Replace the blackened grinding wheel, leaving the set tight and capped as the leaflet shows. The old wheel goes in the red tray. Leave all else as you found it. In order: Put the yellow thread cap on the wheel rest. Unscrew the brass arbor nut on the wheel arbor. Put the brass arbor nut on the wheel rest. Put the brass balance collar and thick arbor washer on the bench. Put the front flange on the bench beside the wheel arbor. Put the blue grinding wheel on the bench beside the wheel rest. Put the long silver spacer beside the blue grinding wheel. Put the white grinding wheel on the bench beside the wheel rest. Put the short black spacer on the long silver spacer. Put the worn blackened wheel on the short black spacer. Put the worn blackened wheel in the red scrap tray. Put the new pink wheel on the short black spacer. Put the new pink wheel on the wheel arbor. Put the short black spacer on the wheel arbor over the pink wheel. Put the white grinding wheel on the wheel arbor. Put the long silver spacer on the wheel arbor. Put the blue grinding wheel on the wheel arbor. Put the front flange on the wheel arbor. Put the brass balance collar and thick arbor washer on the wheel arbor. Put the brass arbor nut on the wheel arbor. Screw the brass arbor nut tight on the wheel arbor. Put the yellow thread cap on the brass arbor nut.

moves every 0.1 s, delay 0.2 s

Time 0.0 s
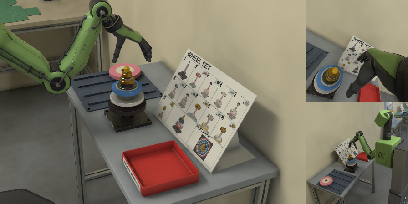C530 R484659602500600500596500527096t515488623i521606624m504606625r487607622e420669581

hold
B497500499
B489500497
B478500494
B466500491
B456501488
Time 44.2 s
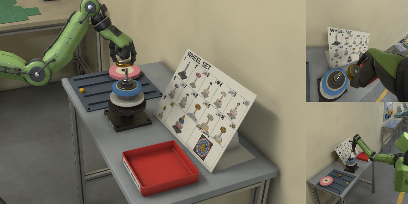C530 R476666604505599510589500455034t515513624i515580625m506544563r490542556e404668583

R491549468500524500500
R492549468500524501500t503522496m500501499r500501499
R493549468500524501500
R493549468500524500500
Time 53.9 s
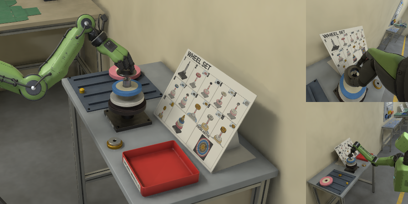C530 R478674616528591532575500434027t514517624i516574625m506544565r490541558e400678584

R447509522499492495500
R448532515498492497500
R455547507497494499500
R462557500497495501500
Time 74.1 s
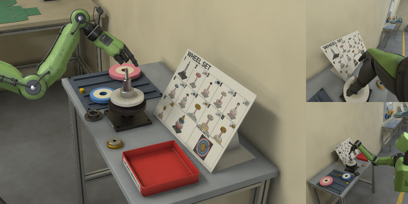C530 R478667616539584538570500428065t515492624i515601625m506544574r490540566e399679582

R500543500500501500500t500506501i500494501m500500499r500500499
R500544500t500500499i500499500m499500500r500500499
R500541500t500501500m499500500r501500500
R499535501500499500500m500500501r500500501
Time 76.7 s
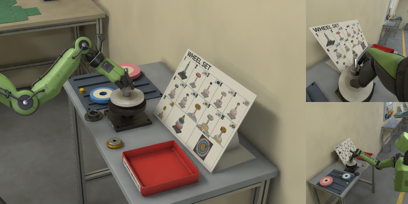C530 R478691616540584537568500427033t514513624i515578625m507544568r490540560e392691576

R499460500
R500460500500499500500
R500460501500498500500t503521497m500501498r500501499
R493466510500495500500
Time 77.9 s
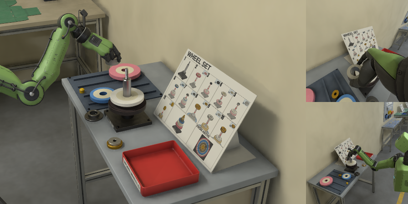C530 R462676638529584546585500447033t515513624i515578625m507545563r490542556e393689590

R481550528500488500500
R485553520500491500500
R490552513501493500500
R494543507501496500500
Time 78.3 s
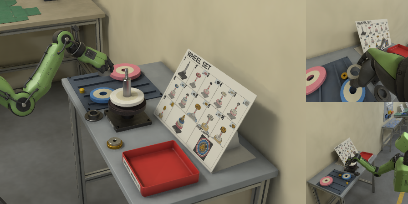C530 R453696651520584550593500464033t515513624i515578625m507545563r490542556e382701592

R497531504500497500500
R499516502
R499507501
R499501500
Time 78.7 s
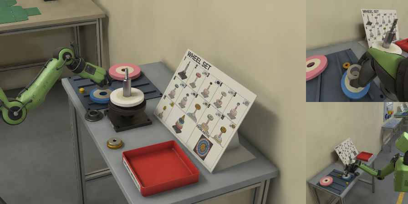C530 R451712653517584552595500469033t515513624i515578625m507545563r490542556e374709589

hold
hold
R500504500500500500500
R500512499
R500515499
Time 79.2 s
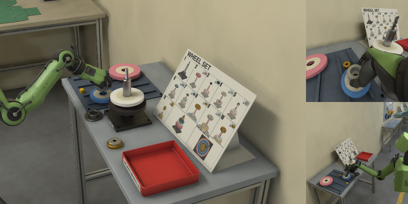C530 R451713653517584552595500469033t515513624i515578625m507545563r490542556e373709589

R500512500500499500500
R500507501
hold
hold
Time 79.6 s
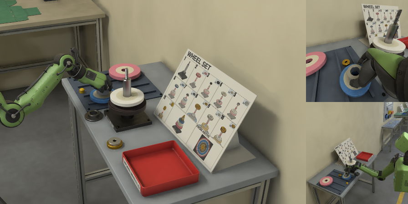C530 R451718653516584552595500470033t515513624i515578625m507545563r490542556e372710587

hold
Rt501514498i501486498r500501500
Rt500503500i500497500r500501500
Rt500499500i500501500r500499500
Rt500498500i500502500r500499500
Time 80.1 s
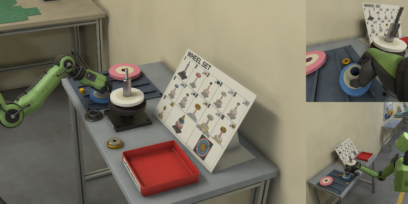C530 R451719653516584552596500470034t515513624i515578625m507545563r490543556e371711587

Rt500497500i500503500
Rt500495500i500505500m500500501r500500501
Rt500492500i500509500m500499505r500499505
Rt500494500m500498507
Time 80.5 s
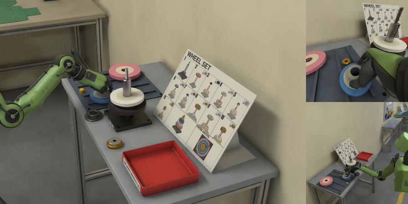C530 R451719653516584552596500470038t515510625i515581625m507545563r490542556e371711587

Rt500497500m500499508r500499506
Rm500500506r500499505
R500498500
R500489500500501500500m500500502r500500503
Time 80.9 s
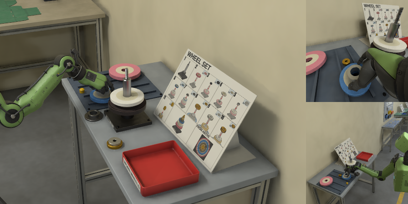C530 R451719653516584552596500470048t515504625i515590625m507543571r490541562e371711587

R500477500500502500500
R501464499500503500500
R503454497500504499500
R509447492501505498500
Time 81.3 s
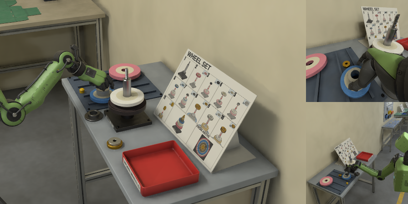C530 R451713653517584552595500469048t515504625i515590625m507543574r490540566e373709588

R516446486502508497500
R522449479503510496500
R527455472504512495500
R531461467505513494500
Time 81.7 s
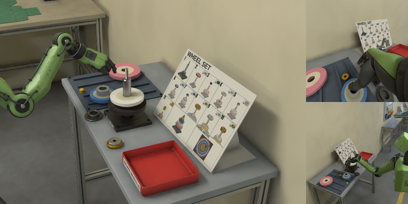C530 R456691649524582552592498460048t515504625i515590625m507543574r490540566e381702591

R532465463506514493500
R531466460506514492500
R529467459506514491500
R526469460506513491500
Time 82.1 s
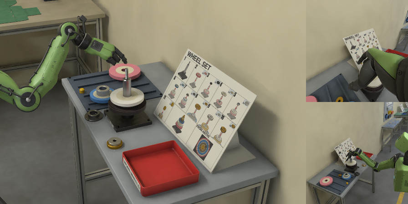C530 R469675635541575551582494443048t515504625i515590625m507543574r490540566e390693586

R521478465506511492500
R513496477504507495500
R506509488502503497500
R502510496
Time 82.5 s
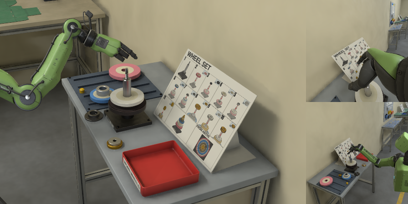C530 R479664620558565549570491430048t515504625i515590625m507543574r490540566e395686575

hold
R499500500
hold
Ri500501500
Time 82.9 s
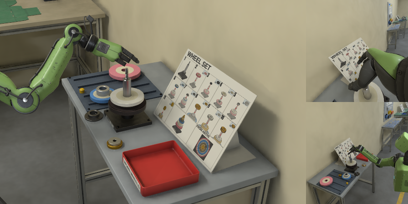C530 R480667618559564549569490429048t515504625i515590625m507543574r490540566e394687571

Rt500493500i501509498m499502508r500500502
Rt499479496i502523492m498518529r499504520
Rt498469489i504531487m497554540r497533545
Rt500470485i505528486m498576527r496570542
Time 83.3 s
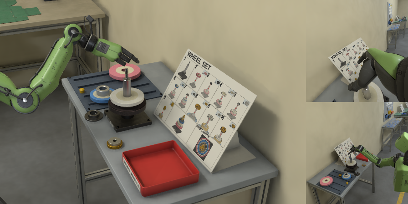C530 R480667618559564549569490429055t515500625i515595624m506544579r490540568e394687571

Rt500480486i504519488m500569504r497585516
Rt501490491r501560494
Rt501496495
Rm500504498r501507495
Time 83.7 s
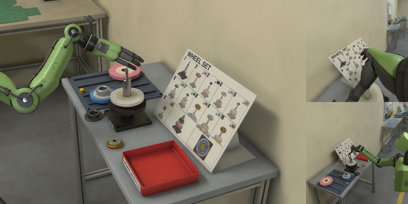C530 R480667618559564549569490429096t514466609i521628608m504623612r486616613e394687571

R500502500t500501501m500501500r500499501
R500510500t500505504i500497502m500499501
R500521500500499500500t500502502i500499502m500499501
R499532500500498500500t500504503i500496503m500498501
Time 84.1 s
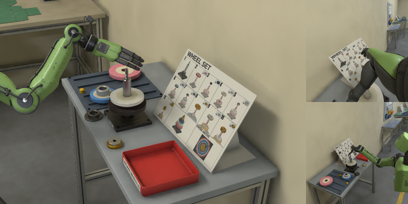C530 R480667618559564549569490429096t515464607i521630607m504630608r488629606e394687571

R499538500500498500500t500499499i500501500m499500500
R500542500500497500500t500504502i500497501m500498501
R500543500500496500500t500499499i501500500m500501500
R500543500500495500500t500504503i500496502m500498501
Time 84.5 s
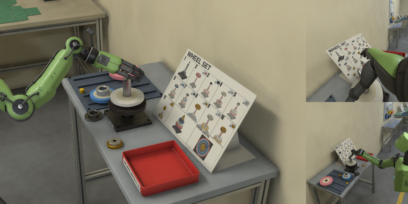C530 R480681618558564550571490431096t515467609i521628609m504629609r488628607e390691567

R499541500500495500500t500508505i500494503m500497501
R499535500500496500500t500511507i499493504m500495502
R499528500500496500500t500495497i500503499m500500501
R500520501500497500500m500502500
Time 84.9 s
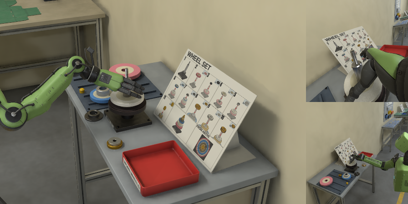C530 R480698618555564554576490435096t515473613i521622611m504626610r488628607e384697561

R500514501500498500500t500491494
R500507500
hold
hold
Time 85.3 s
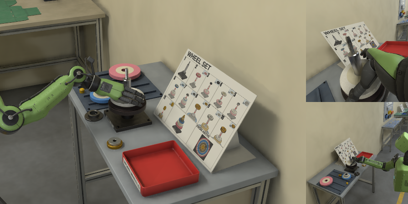C530 R480706619552564556578490438096t516467609i521626610m504627611r488628607e381699560

Rt498500500
Rt498504504i500494505m500494505r500494505
Rt499510508i500488509m500488509r500487509
Rt499512508i500488509m500488509r500487509
Rt498511507i500488508m500488508r500488508
